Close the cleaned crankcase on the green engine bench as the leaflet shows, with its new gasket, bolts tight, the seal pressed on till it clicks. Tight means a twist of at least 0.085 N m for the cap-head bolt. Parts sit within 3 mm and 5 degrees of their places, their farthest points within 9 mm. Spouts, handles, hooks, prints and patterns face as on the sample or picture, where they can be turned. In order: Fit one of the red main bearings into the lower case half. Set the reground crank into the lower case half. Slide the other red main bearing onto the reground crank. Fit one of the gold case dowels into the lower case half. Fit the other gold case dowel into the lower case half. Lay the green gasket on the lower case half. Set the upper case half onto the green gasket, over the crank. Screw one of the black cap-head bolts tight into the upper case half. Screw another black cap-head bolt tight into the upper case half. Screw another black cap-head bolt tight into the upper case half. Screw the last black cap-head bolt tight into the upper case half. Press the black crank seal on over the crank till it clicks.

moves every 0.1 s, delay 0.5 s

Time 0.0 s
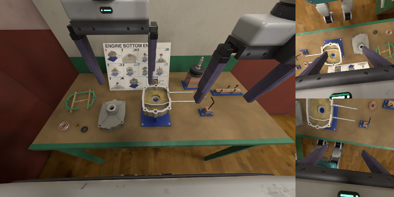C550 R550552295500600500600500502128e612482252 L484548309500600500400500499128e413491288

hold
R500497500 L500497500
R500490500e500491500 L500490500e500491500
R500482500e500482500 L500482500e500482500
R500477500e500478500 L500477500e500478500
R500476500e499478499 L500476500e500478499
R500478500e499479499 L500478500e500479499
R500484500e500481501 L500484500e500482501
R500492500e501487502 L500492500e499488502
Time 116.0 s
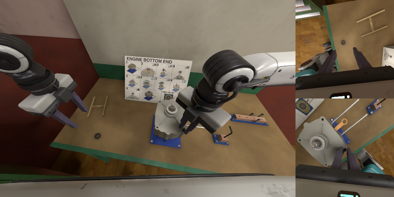C550 R536594291500600500565500424017e610523287 L431591302500600500516500599062e369521259

R500500500500442500500e500502501
R500500500500442500500
R500501500500443500500
R500501500500447500500e501502500
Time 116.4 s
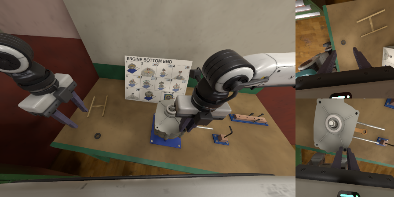C550 R536594291500600500600500503017e610524288 L431590302500600500516500599062e369521259

R500501500500467500500
R500500500500488500500
hold
hold
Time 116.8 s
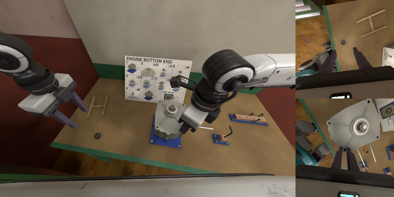C550 R536594291500600500560500580017e610526288 L431590302500600500516500599062e369521260

R500500500500501500484
hold
hold
hold
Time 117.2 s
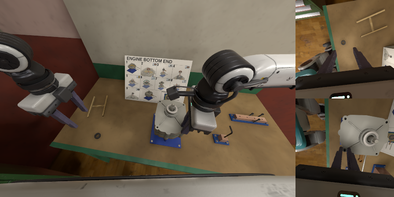C550 R536594291500600500523500597017e610526288 L431590302500600500516500599062e369521259

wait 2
R500502500499504500500
R500501500499525500500
R500501500500547500500
R500501500500556500500e501496499
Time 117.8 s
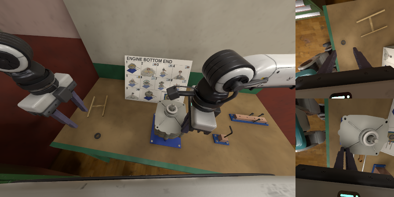C550 R535594291500600500524500597000e610526288 L431590302500600500516500599062e369521260

R500501500500558500500
R501501500500558500500
R501501500500558500500
R501501500500558499500e500495500
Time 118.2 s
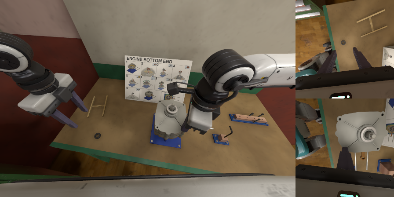C550 R536594291500600500548500587000e610526288 L431590302500600500516500599062e369521260

R500501500500558499500
R500501500500558500500
R500501500500558500500e501496499
R500501500500558500500
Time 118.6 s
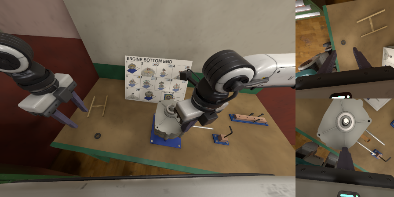C550 R536594291500600500598500518000e611525288 L431590302500600500516500599062e369521260

R500501499500558500500
R500501499500558500500e499496499
R500501500500558499500
R500501499500558499500
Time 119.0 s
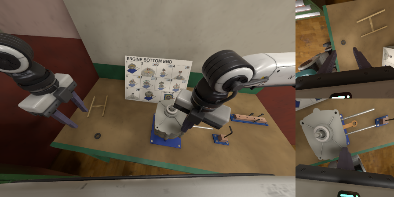C550 R536594292500600500575500434000e610524288 L431591302500600500516500599062e369521260

R500502499501558500500e500495499
R500502500501558500500
R501502500500558500500
R500502500500558500500e501496499
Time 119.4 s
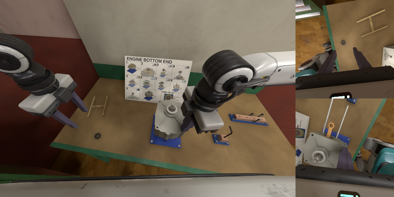C550 R536594292500600500496500400000e610522287 L431591302500600500516500599062e369521260

R500502500500558500500
R500502499500557499500
R500502499500557499500e498495501
R500502499500558500500
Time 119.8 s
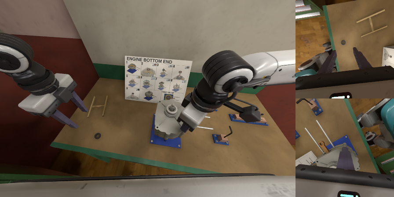C550 R536594292500600500420500440000e610520287 L431590302500600500516500599062e369521260

R500502499500558500500
R500502499500558500500e499494499
R499502499500554500516
R499501499500533500500
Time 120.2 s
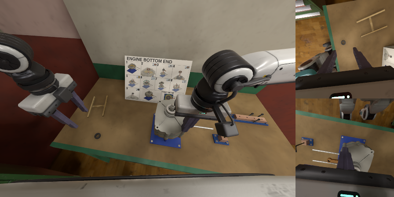C550 R536594292500600500403500525000e610518287 L431590302500600500516500599062e369521259

R499501499500511500500
hold
hold
hold
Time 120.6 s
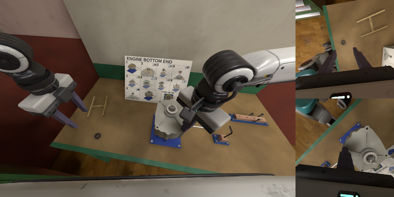C550 R536594292500600500458500591000e610516286 L431590302500600500516500599062e369521260

hold
hold
R500498499499475500500
R500497498499451500500
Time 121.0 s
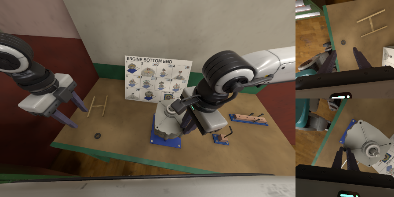C550 R536594291500600500476500597016e609515286 L431590302500600500516500599062e369521260

R501499498500444501500e501504499
R501500499500443501500
R501500500500442500500
R502500500500442500500e502504499
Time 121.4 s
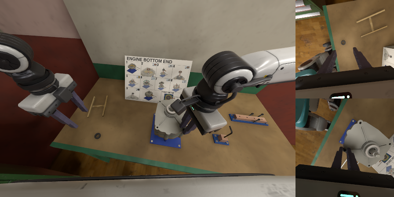C550 R536594291500600500471500596016e609515286 L431590302500600500516500599062e369521260

R502500500499443500500
R501500499499443500500
R501500500500442501500e502505499
R502500500500442501500
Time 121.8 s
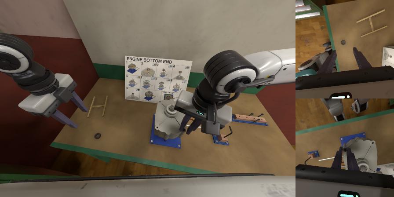C550 R536594291500600500408500540016e610517286 L431591302500600500516500599062e369521260

R502503501500443500500
R501505502500447500484e502505500
R500503502500467500500e501501500
R500500501500489500500
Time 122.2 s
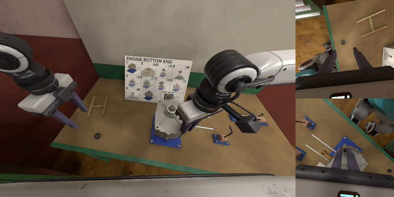C550 R537594291501600500407500464016e611519286 L431590302500600500516500599062e369521259

R500500500
hold
hold
R500500501500504500500
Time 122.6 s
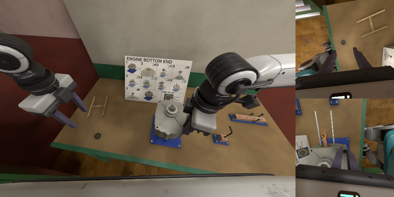C550 R537595291500600500466500406016e612522286 L431591302500600500516500599062e369521259

R500500499500525500500
R499500498500548500500
R498500498500557500500e499494500
R498500498500558500500
R497500499500558499500
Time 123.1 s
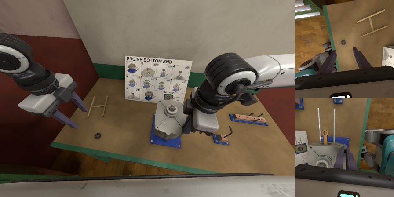C550 R537595291500600500475500403009e612522286 L431591302500600500516500599062e369521260

R497500500500558499500
R497500500501558500500e496492501
R497500501501554499510
R498500501500534499508
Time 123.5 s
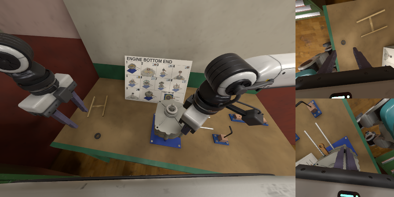C550 R537595290500600500418500442009e611521286 L431590302500600500516500599062e369521260

R499500501500512500500
hold
R500500499500495500500
R501500499500474500500
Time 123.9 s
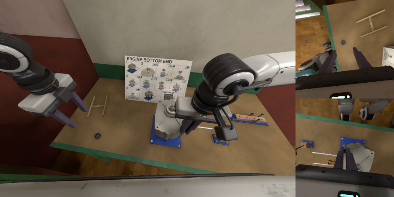C550 R535595290500600500404500527009e610519287 L431590302500600500516500599062e369521260

R503500499500453500500
R504500500500444500500e503504498
R503500501500442500500e503502498
R503500501500442500500
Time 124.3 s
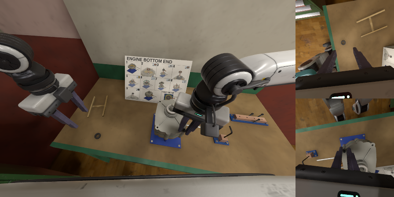C550 R535595290500600500411500545017e609518287 L431590302500600500516500599062e369521260

R503500502499442500500
R503500503499441500500e503505499
R501500503500445501484
R500500502500467501500
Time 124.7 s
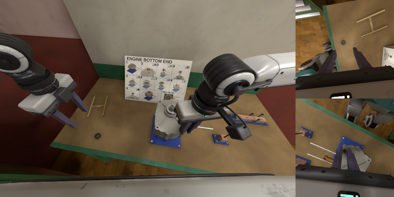C550 R536595290500600500403500476017e610519287 L431590302500600500516500599062e369521259

R500500500500489500500
hold
hold
hold
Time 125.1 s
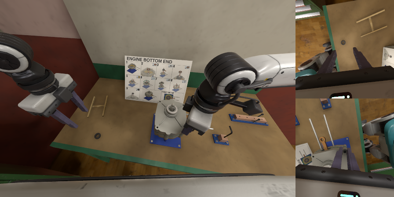C550 R537595291500600500457500410017e611522286 L431590302500600500516500599062e369521259

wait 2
R500500500500525500500e499494499
R499500498500550500500
R498500498501558499500
R498500498501559499500
R497500499500558500500
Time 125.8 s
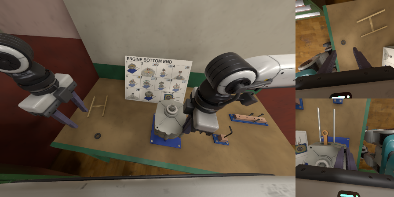C550 R537595291500600500476500403008e612523286 L431591302500600500516500599062e369521260

R497500500500558500500e497493501
R496500500500559500500
R497500501501555499500
R498500501501534499500
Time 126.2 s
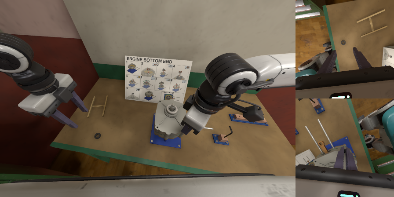C550 R537595290500600500425500434008e611521286 L431590302500600500516500599062e369521260

R499500500500512500500
hold
hold
R499500500500501500511
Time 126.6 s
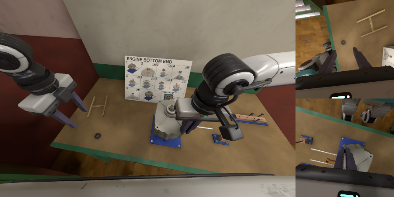C550 R535595290500600500401500517008e610519287 L431590302500600500516500599062e369521260

hold
hold
hold
R500500500
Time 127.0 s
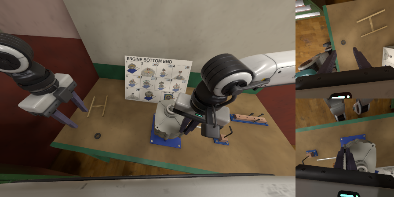C550 R535595290500600500411500545008e609518287 L431590302500600500516500599062e369521260

hold
R501495500
R501487500
R510480503500498500500
R525477508500495500500
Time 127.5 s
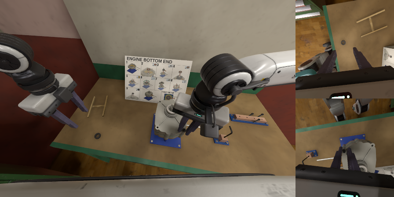C550 R535595290500600500411500545019e609518288 L431590302500600500516500599062e369521259

R540481513500492500500
R551489516500490500500e537510457
R556496517500489500510e533513454
R557501518500489500500
